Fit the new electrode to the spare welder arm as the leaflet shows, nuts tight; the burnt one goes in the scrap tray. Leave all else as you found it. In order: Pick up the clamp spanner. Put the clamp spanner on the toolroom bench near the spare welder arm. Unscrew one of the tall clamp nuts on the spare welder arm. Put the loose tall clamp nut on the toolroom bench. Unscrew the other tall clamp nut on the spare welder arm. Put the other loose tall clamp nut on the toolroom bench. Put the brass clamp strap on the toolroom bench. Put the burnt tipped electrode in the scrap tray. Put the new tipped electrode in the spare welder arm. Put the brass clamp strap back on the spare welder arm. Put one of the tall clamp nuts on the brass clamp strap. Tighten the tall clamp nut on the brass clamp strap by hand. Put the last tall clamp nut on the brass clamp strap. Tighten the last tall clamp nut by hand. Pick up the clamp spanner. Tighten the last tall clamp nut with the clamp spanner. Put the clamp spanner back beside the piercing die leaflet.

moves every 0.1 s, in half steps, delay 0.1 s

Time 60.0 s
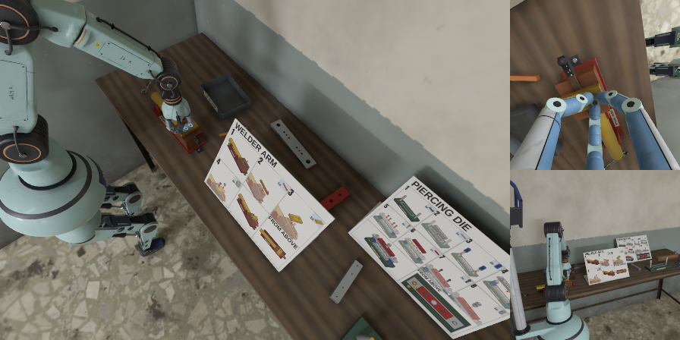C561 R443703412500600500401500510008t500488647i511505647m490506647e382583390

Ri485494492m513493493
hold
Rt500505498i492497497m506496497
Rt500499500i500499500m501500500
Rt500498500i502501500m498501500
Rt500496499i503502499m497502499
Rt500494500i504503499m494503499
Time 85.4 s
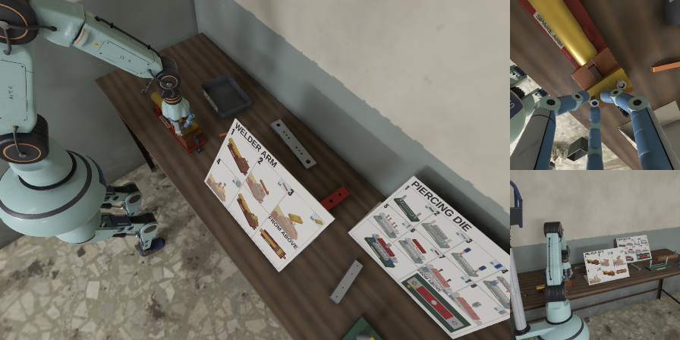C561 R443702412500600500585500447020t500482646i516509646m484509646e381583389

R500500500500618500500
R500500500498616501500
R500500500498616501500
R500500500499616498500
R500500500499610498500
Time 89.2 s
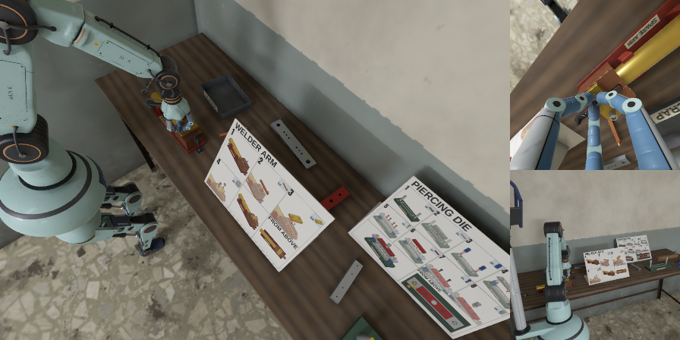C561 R443702412500600500536500593008t500488646i510505646m489505646e381583389

R501500502501388502500
R501500502502388499500
R501500502502386499500
R501500502500386500500
R499500503500388500500
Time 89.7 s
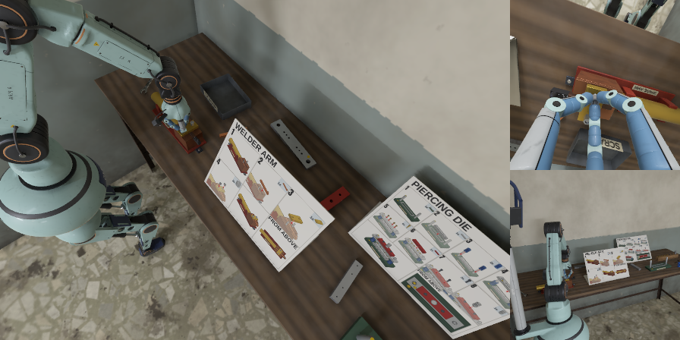C561 R443702412500600500445500584008t500488646i511505646m490506646e381583389

R498500501500396500500
R500500500500436500500i487495493m510495494
R500500500500476500500
hold
hold
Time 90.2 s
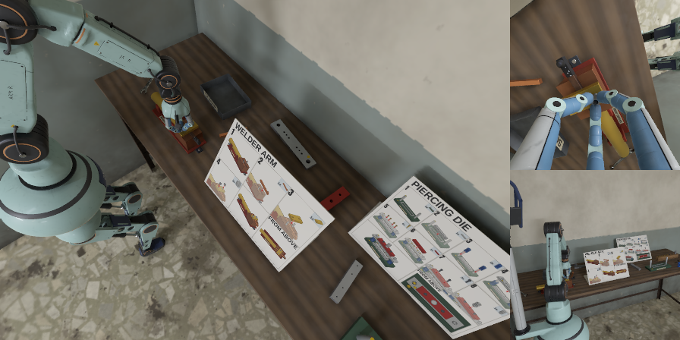C561 R443702412500600500404501528008t500488646i512505647m490506646e381583389

R500482506500504500500
R499468517500512500500
R499474547500538500500
R499488578500566500500t500509495m510493494
R499498597500580500500
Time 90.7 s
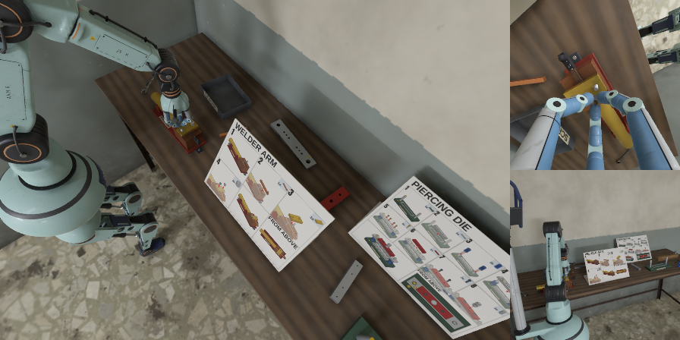C561 R443697419500600500411501546008t500489646i512505647m490506646e380582392

R498498602500584500500
R497496604500586500500
R496498602502586499500
R497500600502586499500
R499504599500586500500
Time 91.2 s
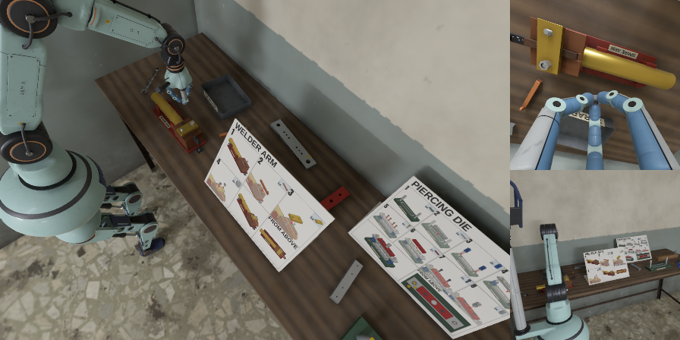C561 R442697444500600499463501593008t500489646i511506646m489506646e383587401

R498526589500582500500
R499554574502576499500
R500580544502558499500
R499592515502538499500
R500590500502524499500
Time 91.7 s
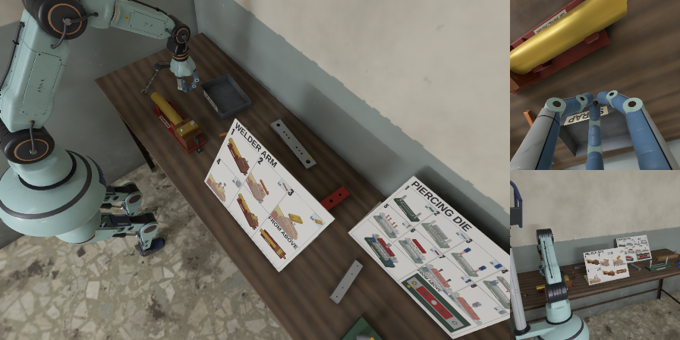C561 R442710466500600499535501594008t500489646i511506646m489506646e391600416

R499580498502516499500
R500556500502508499500
R500532500
R499514498t500508496i490495494m509495495
Rt500506497i491496496m507496497
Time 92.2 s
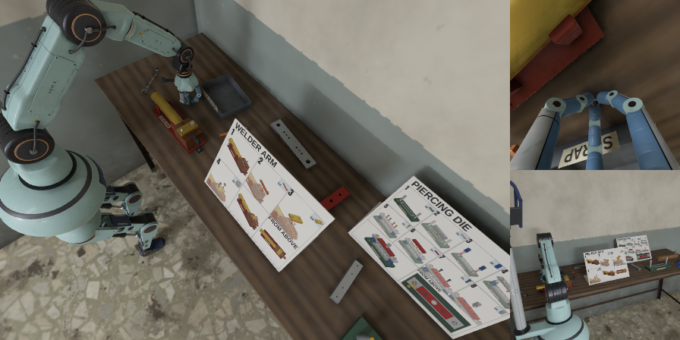C561 R441725466500600500544501590008t500489646i511506646m489506646e395606419

Rm508496496
hold
Rt500505498i494496497m506497497
Rt500502499i498499499m502499499
Rt500499500i501501500m499500500
Rt500497500i503502500m497501500
Rt500495500i504502500m496502500
Rt500492500i506503500m494504500
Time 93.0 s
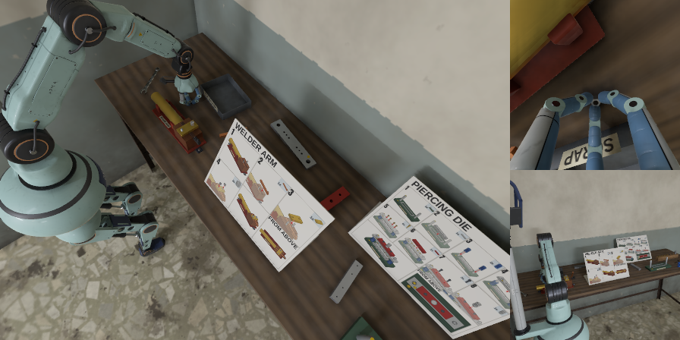C561 R441725466500600500544500590013t500487646i513508647m487507646e395606419

Rt500494500i504503500
Rm497502500
R500494500500502500500i501501500
R500468500500508500500
R500438500500520500500
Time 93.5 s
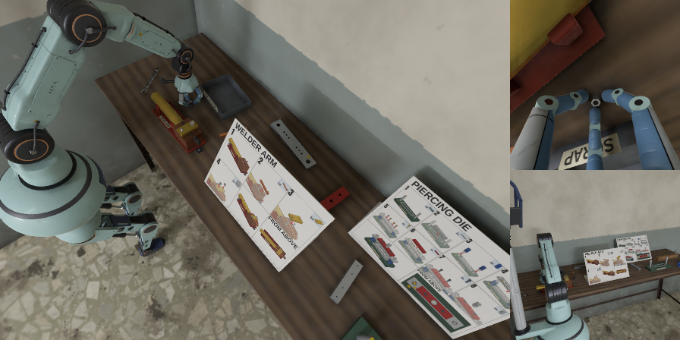C561 R441724466500600500545500589025t500480646i518510647m482510646e394604418

R500412500500554500500
R501400497500586500500
R505406484498604501500
R509422465498610501500
R514448441498610501500
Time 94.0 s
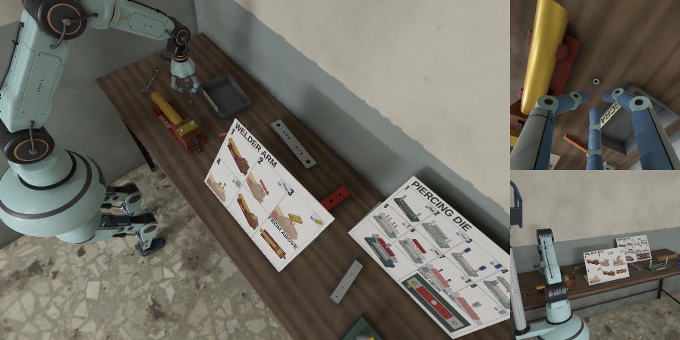C561 R442701463500600500591500541025t500480646i518511647m482510646e387594410

R519472418498610501500
R522490402500608500500
R524496395500606500500
R524498395498604501500
R524500395497604499500
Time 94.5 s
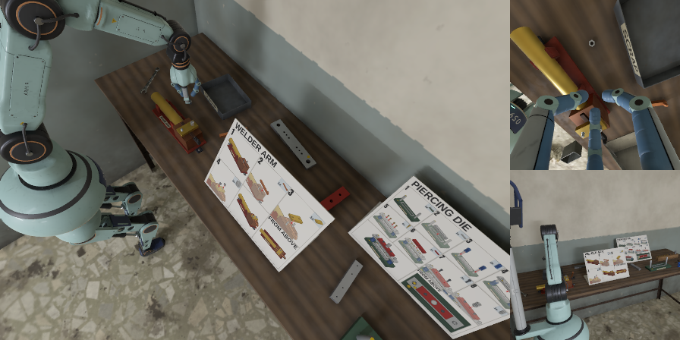C561 R448695439500600501583501444025t500480646i518511647m482510646e385587397

R522502406497594499500
R519500424498576501500
R511500456498544501500
hold
hold
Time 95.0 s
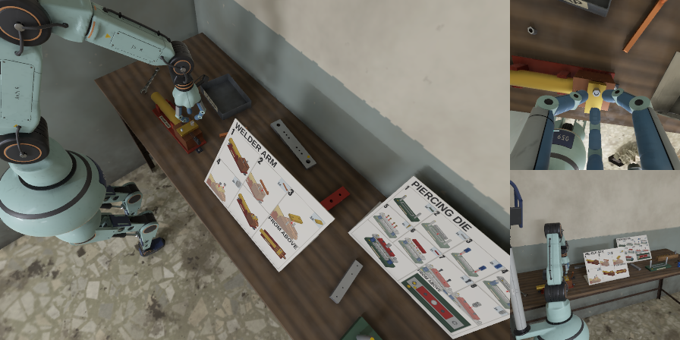C561 R452695420500600501532501405025t500480646i518511647m482510646e385585392

hold
R500500500500500500500
hold
hold
R499520498500494500500
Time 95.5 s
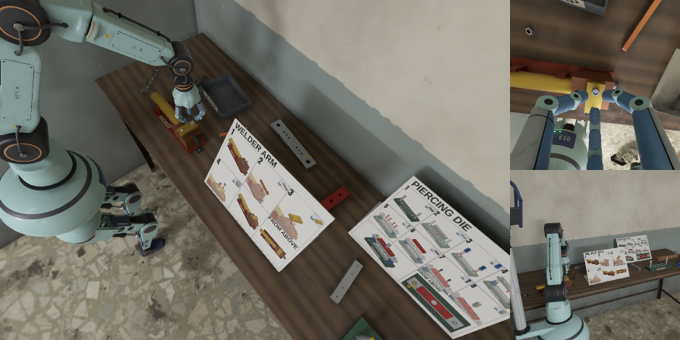C561 R452695420500600501532501405025t500480646i518511647m482510646e385585392

R499538498500490500500
R499538498
R500528500
R500518500
hold
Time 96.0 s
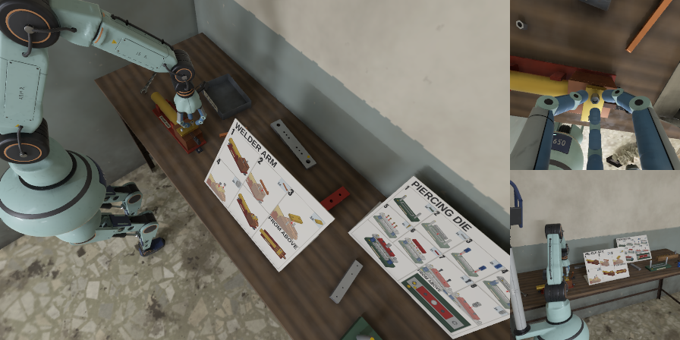C561 R452702420500600501536501407025t500480646i518511647m482510646e388587393

hold
hold
Rt500504500i495497500m504498500
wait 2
Rt500504500i495497499m504498500
Ri495497499m504498500
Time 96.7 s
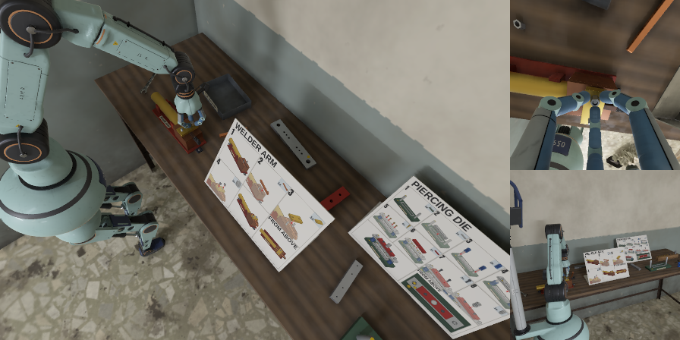C561 R452703420500600501536501407016t500484646i513508647m486508646e389587393

Rt500504500i496497500m504498500
Rt500504500i501500500m504497500
Rt500502501i501500500m500499500
Rt500502499i494497497m505497497
Rt500505496i489494494m509495494
R500500500500474500500t500506496
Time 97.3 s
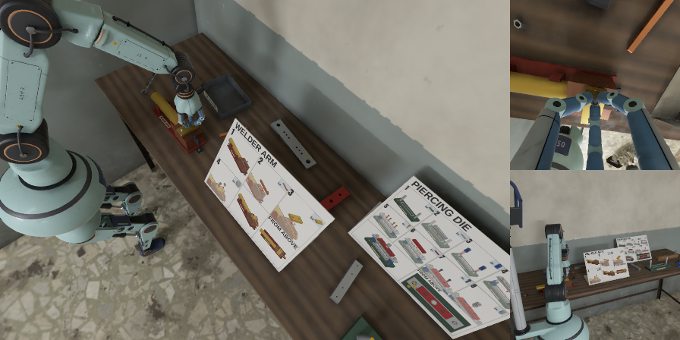C561 R452703420500600501536501407009t500487646i511506647m489506646e389587393

R500500500500428500500
R500498500500398500500i491495496m508496496
R500498500500386500500i491494495m509496495
R500498500500386500500t500507497i490494495m510496495
R500498500500384500500t500508496i489493493m512495494
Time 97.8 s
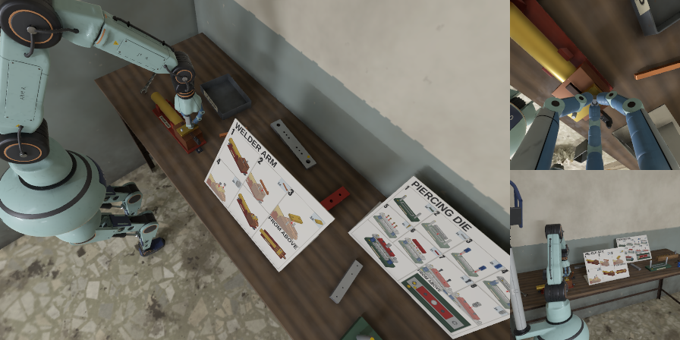C561 R452703420500600500595500469008t500487646i510506646m489506646e389588393

R500498500501386502500i488493493
R500498500501386502500
R500498500503386501500
R500498500502386499500
R500498500500386500500
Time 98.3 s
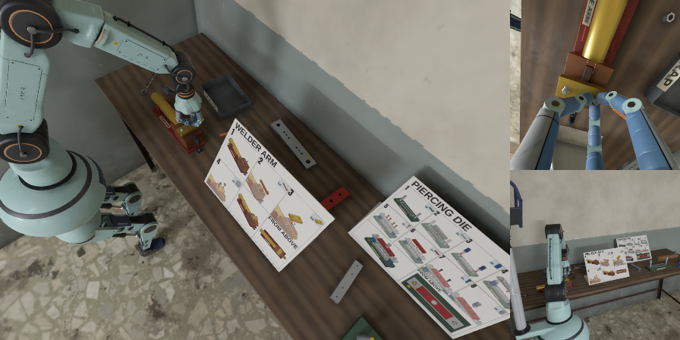C561 R452703420500600500580500560008t500488646i510506646m489506646e389588393

R500498500500386500500
R500498500500386500500
R500498500500384500500
R500498500500386500500
R500498500501384502500
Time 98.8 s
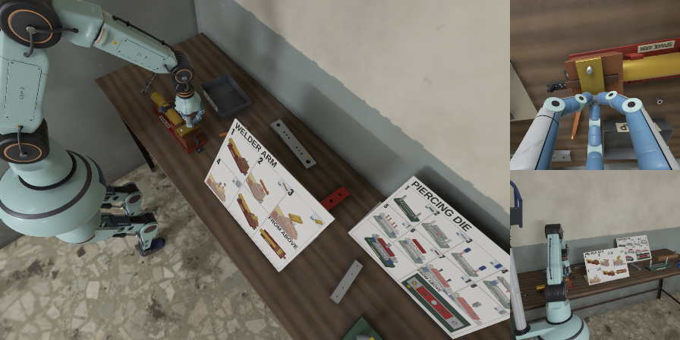C561 R452703420500600500475500597008t500488646i510506646m489506646e388587393

R500498500501386502500
R500498500502386499500
R501498502502386499500
R501498502500384500500
R501498502500412500500
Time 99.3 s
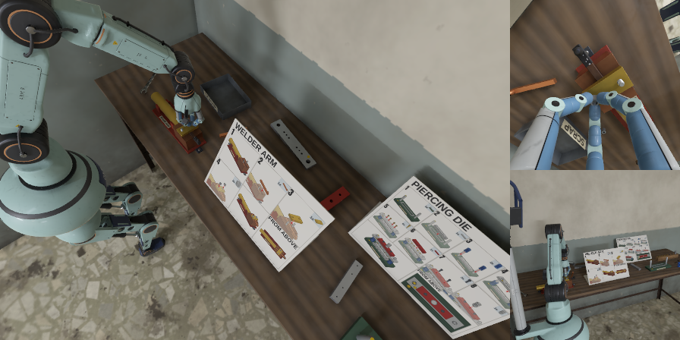C561 R452703420500600500406500535008t500488646i510506646m489506646e388587393

R500498500500458500500
hold
hold
R501498502500500500500t500506497i492495495m508498496
hold
Rt500503499i495497498m504499498
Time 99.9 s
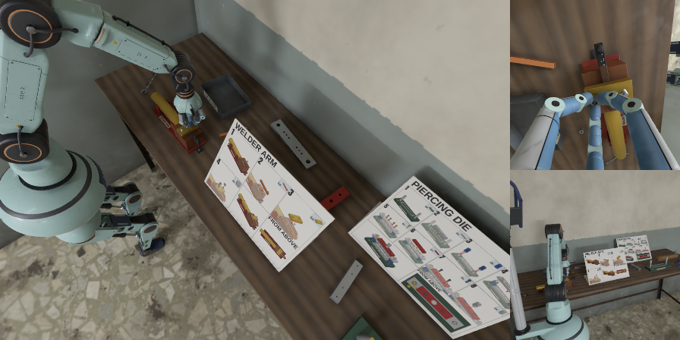C561 R452703420500600500400500506008t500488646i511506646m490506646e388587393

Rt500499500i499500500m500499500
Rt500498500i501501500m498500500
R500500500t500496500i503502500m496501500
Rt500496500i502502499m496502500
Rt500498500
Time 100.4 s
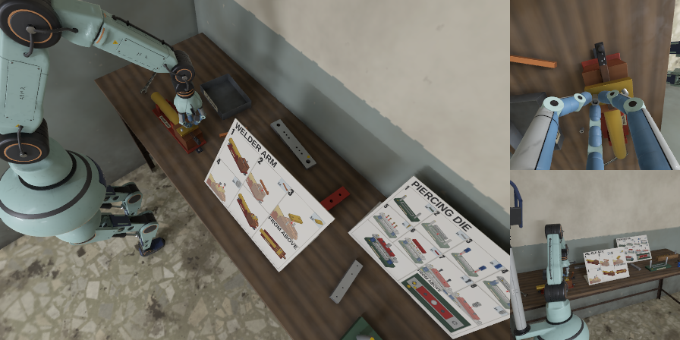C561 R452703420500600500400500506014t500485646i513507647m487507646e388587393

Rt500499500i502501500
Rt500499500i502501500m499501500
R500500500500526500500
R500500500500572500500
R500500500500604500500
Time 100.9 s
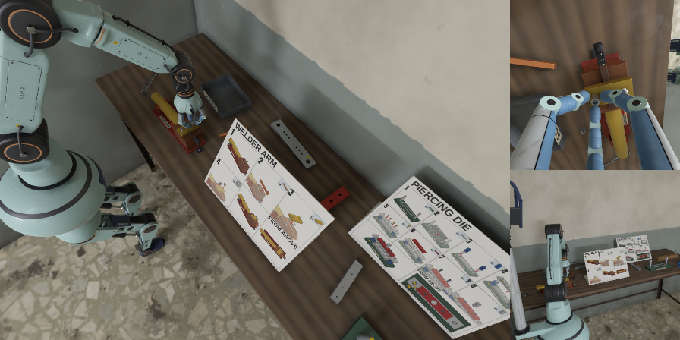C561 R452703420500600500401500513019t500482646i515509647m485509647e388587393

R500500500499614498500
R500500500499616498500
R500500500500618500500
R500500500500616500500
R500500500498618501500
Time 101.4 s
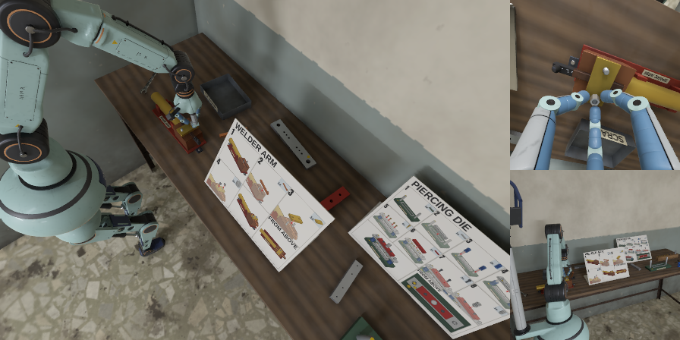C561 R452703420500600500461500592020t500482646i516509647m485509647e388587393

R500500500498616501500
R500500500500616500500
R500500500500616500500
R500500500500616500500
R500500500500618500500
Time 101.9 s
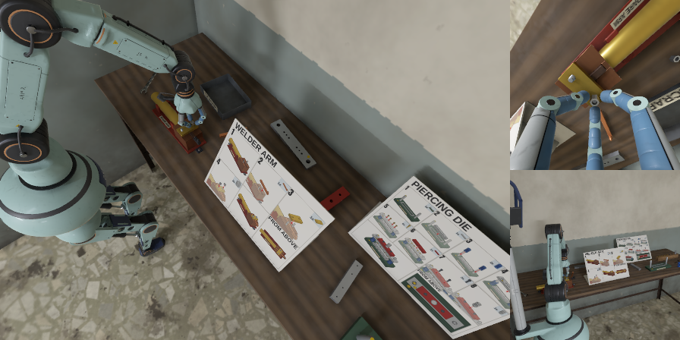C561 R452703420500600500572500570020t500482646i516509647m484509647e389588393

R500500500500616500500
R500500500500616500500
R500500500498618501500
R500500500498616501500
R500500500499616498500
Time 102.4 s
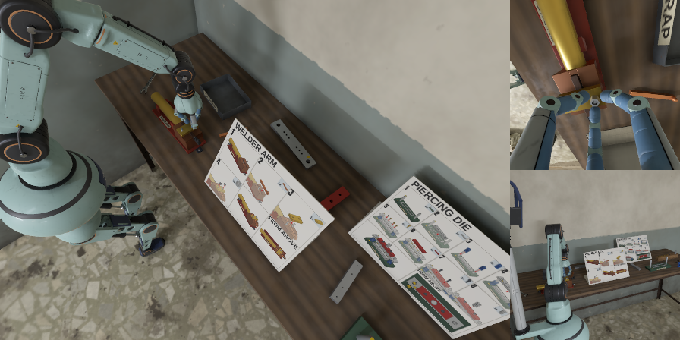C561 R452703420499600500598501479020t500482646i516509647m484509647e389588393

R500500500499616498500
R500500500500616500500
R500500500500618500500
R500500500498618501500
R500500500498616501500
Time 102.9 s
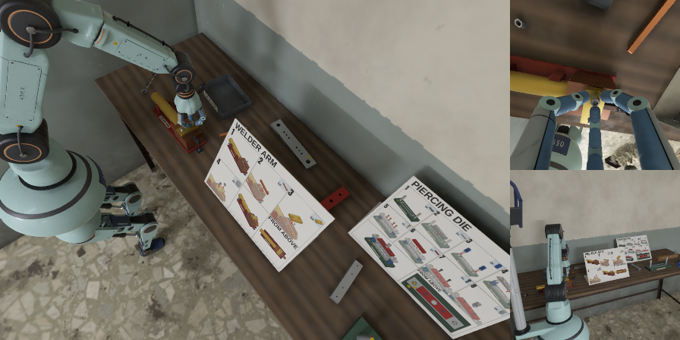C561 R452703420500600501527501404020t500482646i516509647m484509647e388587393

R500500500499618498500
R500500500499590498500
R500500500500544500500
R500500500
hold
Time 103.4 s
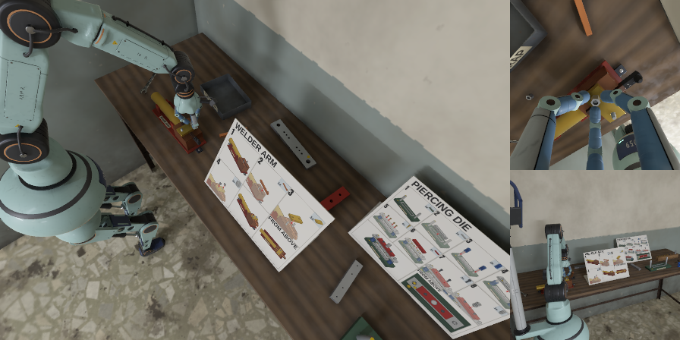C561 R452703420500600501445501416020t500482646i516509647m484509647e388587393

R500500500500500500500
hold
Rt500504500i496498500m504497500
hold
Rt500504500i496498500m504497500
Rt500504500i496497500m505498500
Rt500504501i496497500m501500500
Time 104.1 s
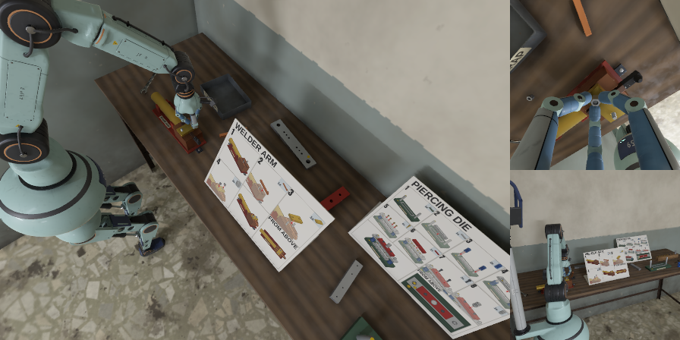C561 R452703420500600501445501416013t500486646i513507647m488507647e388587393

Rt500504501i499500500
Rt500502498i495498497m505497497
Rt500505496i491495494m510494494
Rt500505496i490494494m511493494
Rm510494495
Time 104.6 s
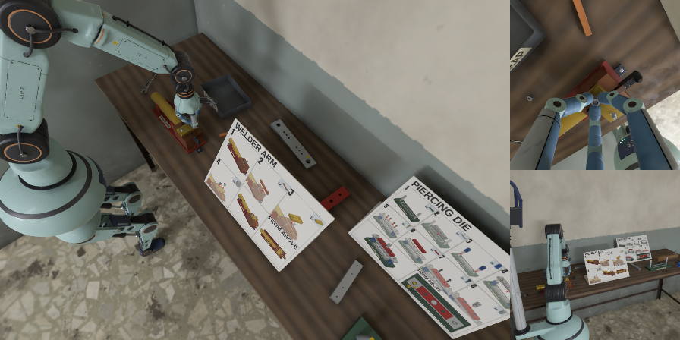C561 R452703420500600501445500416009t500488646i511506646m489506646e388587393

R500498500500474500500t500506497m510495495
R500498500500428500500
R500498500500394500500
R500498500500386500500t500507496i490494494m512495494
R500498500500384500500t500508495i488493493m513494493
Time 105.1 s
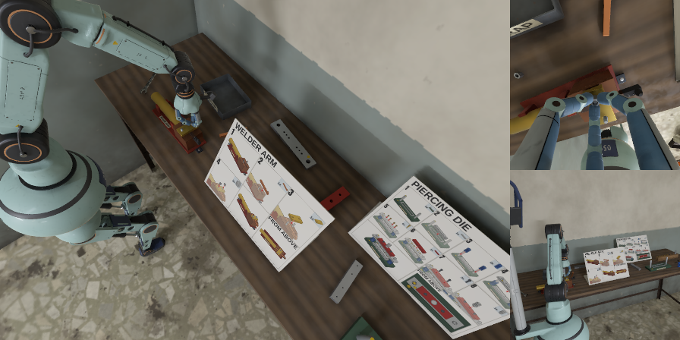C561 R452703420500600500499500400008t500488646i511506646m489505647e388587393

R500498500502384499500t500509496
R500498500503382501500
R500498500501382502500
R500500500500384500500
R500500500500384500500
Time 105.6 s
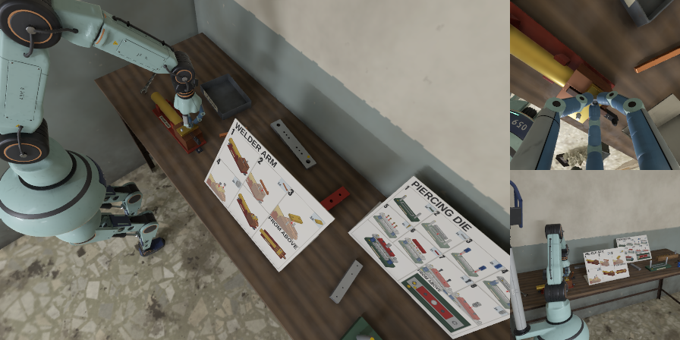C561 R452703420500600500583500444008t500488646i510506646m489505646e389587393

R500498500500382500500
R500498500501384502500
R500498500503384501500
R501500502502384499500
R501498502500384500500
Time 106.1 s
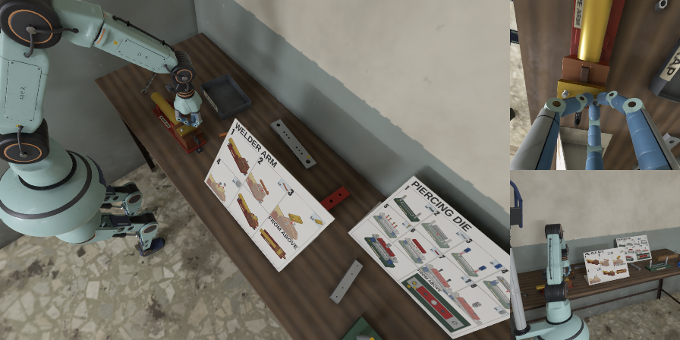C561 R452703420500600500583500556008t500488646i510506646m489505646e388587393

R501498502500384500500
R500500500500384500500
R500498500500384500500
R501498502501384502500
R501500502501384502500
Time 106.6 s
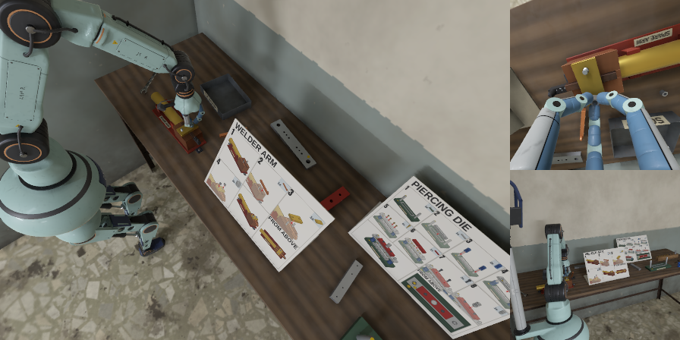C561 R452703420500600500499500600008t500488646i510506646m489505646e388587393

R500498500502384499500
R500498500502384499500
R500500500500382500500
R501500502500384500500
R501498502500410500500t500509495i489493494m513495494
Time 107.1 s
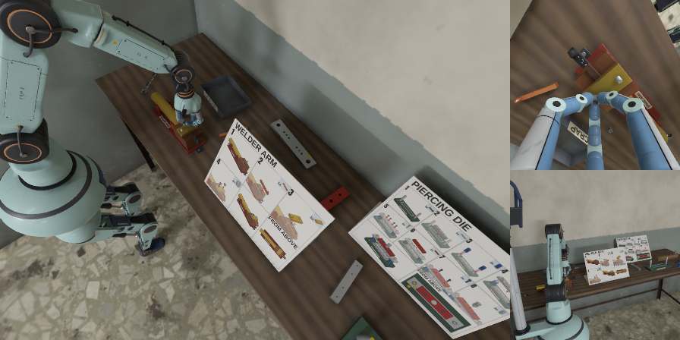C561 R452703420500600500411500545008t500488646i511506646m489505646e388587393

R500498500500456500500
R500500500500488500500
hold
hold
Rt500505498i494496497m506497497
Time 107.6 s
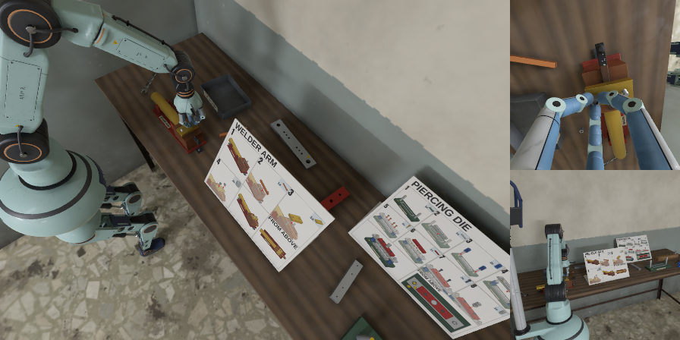C561 R452703420500600500400500506008t500488646i511506647m490506647e388587393

Rt500501500i499500500m501500500
Rt500498500i502501500m498501500
Rt500496500i504502500m497502500
Rt500495499i504502499m496502499
Rt500497500i503502500
Rt500498500m497502500
hold
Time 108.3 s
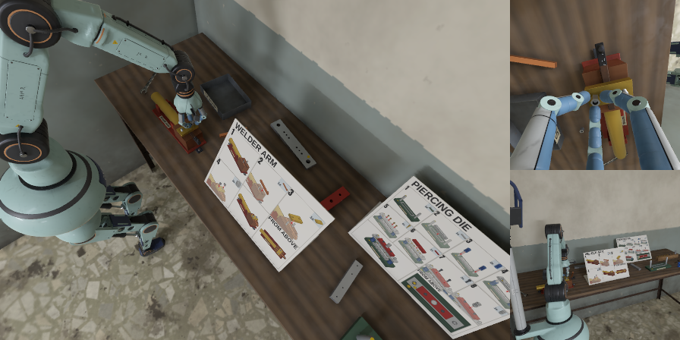C561 R452703420500600500400500506019t500483646i516509647m485509646e388587393

R500500500500526500500
R500500500500572500500t500499500
R500500500500604500500
R500500500500614500500
R500500500498618501500
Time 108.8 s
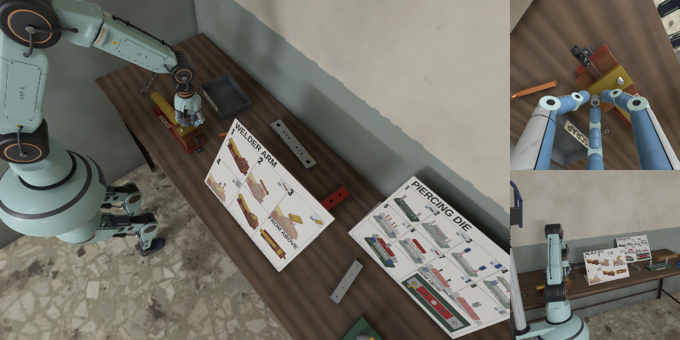C561 R452703420500600500418500558020t500482646i516509647m484509647e388587393

R500500500498618501500
R500500500499616498500
R500498500499618498500
R500500500500618500500
R500500500500616500500
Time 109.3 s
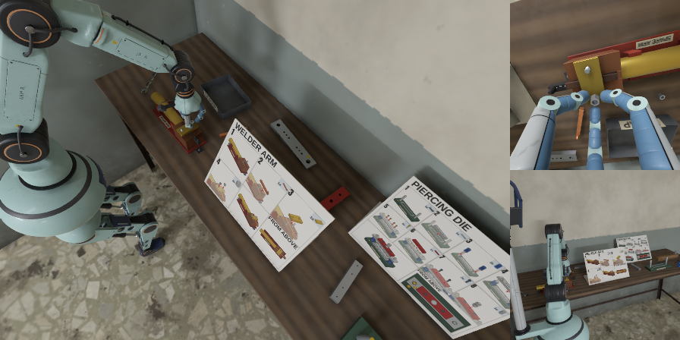C561 R452703420500600500526500597021t500482646i516509647m484509647e388587393

R500500500500616500500
R500500500500616500500
R500500500500616500500
R500500500500616500500
R500500500500618500500
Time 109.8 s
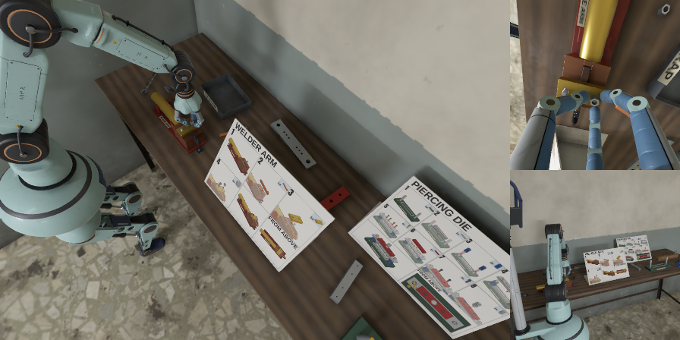C561 R452703420500600500595500533021t500482646i516509647m484509647e388587393

R500500500500616500500
R500500500498614501500
R500500500498616501500
R500500500500616500500
R500500500499616498500
